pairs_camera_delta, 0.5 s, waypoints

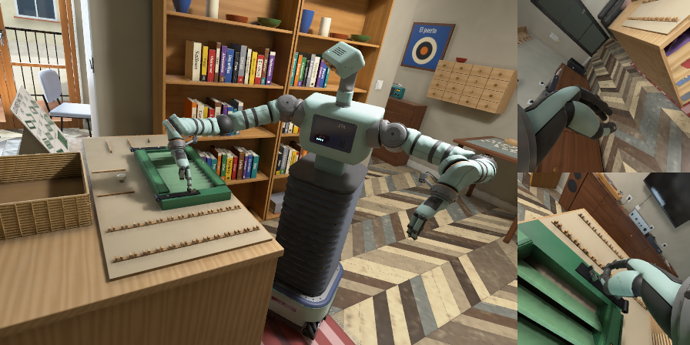R -275 33 1117, -13 91 40, 42 42 -80, 0, tips 28 65 80, 24 93 102, 5 33 54. L 432 168 850, -14 90 40, 76 -17 63, 12, tips 12 -27 104, 20 -51 105, 6 -52 105. Base. Camera 600, 13 -90 -40

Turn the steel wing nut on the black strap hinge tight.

R: position x=-7 y=+12 z=+14 rotation rx=+0.1 ry=+0.0 rz=+0.0 thumb thumb_x=+0 thumb_y=+0 thumb_z=+0 index index_x=+0 index_y=+0 index_z=+0 middle middle_x=+0 middle_y=+0 middle_z=+0 | L: position x=+0 y=+0 z=+0 grip=-1 thumb thumb_x=+0 thumb_y=+0 thumb_z=+0 index index_x=+0 index_y=+0 index_z=+0 middle middle_x=+0 middle_y=+0 middle_z=+0 | base forward=+0 left=+0 turn_left=+0.0
